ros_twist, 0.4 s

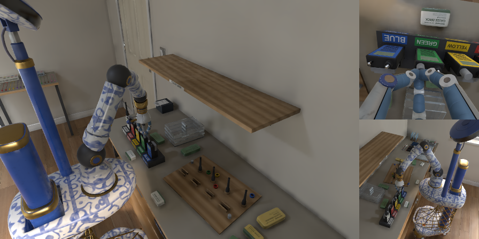R 392 254 161, 1 0 -100, 39 92 0, 0, tips 0 -6 146, 3 2 145, -5 3 146. Base. Camera 14 -806 915, 43 74 -51, 86 -52 -2

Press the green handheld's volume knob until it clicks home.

twist: {linear: {x: -0.005, y: 0.000, z: -0.017}, angular: {x: -0.01, y: 0.02, z: -0.02}}
gripper: {position: 0.000}
thumb: {thumb_x: 0.000, thumb_y: -0.120, thumb_z: 0.090}
index: {index_x: 0.111, index_y: 0.071, index_z: 0.138}
middle: {middle_x: -0.120, middle_y: 0.066, middle_z: 0.147}
cmd_vel: {linear: {x: 0.000, y: 0.000}, angular: {z: 0.000}}
